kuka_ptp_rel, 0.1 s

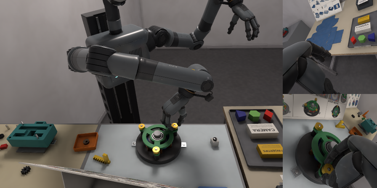R joints 109 25 -106 74 -69 104 -15, 488 -9 80, 1 1 -100, -25 -97 -1, 19, tips 17 28 123, 25 64 125, 6 63 124, -14 43 56. L joints -1 64 56 123 80 -113 11, 371 504 281, 0 0 -100, -100 0 0, 96, tips 17 13 122, 29 -106 123, 6 -107 125, -18 -107 121. Torso joints 588. Base. Camera 935 -371 663, -72 37 -58, 53 84 -12

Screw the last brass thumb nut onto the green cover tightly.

R: PTP_REL {A1 -1.98, A2 0.24, A3 0.35, A4 -3.16, A5 4.85, A6 0.91, A7 8.64}
R: GRIP(3.9)
R: SET_thumb({thumb_x 0.5, thumb_y 2.1, thumb_z -0.1})
R: SET_index({index_x -0.9, index_y -1.4, index_z -0.8})
R: SET_middle({middle_x 0.0, middle_y -1.3, middle_z -0.2})
L: PTP_REL {A1 -0.01, A2 0.00, A3 -0.02, A4 -0.06, A5 -0.02, A6 0.03, A7 -0.05}
